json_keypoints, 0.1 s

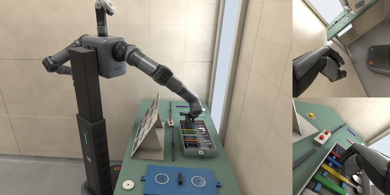R 358 -494 37, -1 0 -100, 73 68 -1, 10, tips 17 34 124, 25 61 125, 6 60 124, -14 43 56. L 113 377 65, 0 0 -100, -71 71 0, 19, tips 17 -29 123, 25 -65 124, 6 -64 124, -13 -40 67. Base. Camera -715 -1175 810, 64 65 -40, 71 -70 -1
{"right": {"points": [359.0, -494.2, 157.0, 346.8, -504.2, 37.1, 368.8, -483.7, 36.9], "thumb": [16.9, 33.6, 124.0], "index": [24.7, 60.5, 124.8], "middle": [5.6, 60.0, 123.7], "ring": [-13.6, 43.0, 56.3]}, "left": {"points": [112.2, 377.1, 184.8, 99.1, 391.3, 64.8, 126.6, 363.7, 64.8], "thumb": [16.5, -29.2, 122.9], "index": [25.1, -64.9, 124.2], "middle": [5.6, -64.4, 124.3], "ring": [-13.1, -40.2, 66.5]}, "base": [0.0, 0.0, 0.000]}

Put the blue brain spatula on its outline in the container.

{"right": {"points": [359.2, -494.2, 159.9, 345.7, -505.3, 40.0, 369.8, -482.7, 39.8], "thumb": [16.8, 33.3, 124.0], "index": [24.7, 62.5, 124.8], "middle": [5.6, 62.7, 123.9], "ring": [-13.5, 43.1, 56.2]}, "left": {"points": [112.5, 377.0, 184.8, 99.2, 391.2, 64.8, 126.8, 363.5, 64.8], "thumb": [17.2, -29.1, 122.9], "middle": [5.6, -64.5, 124.3], "ring": [-13.1, -39.9, 66.5]}}
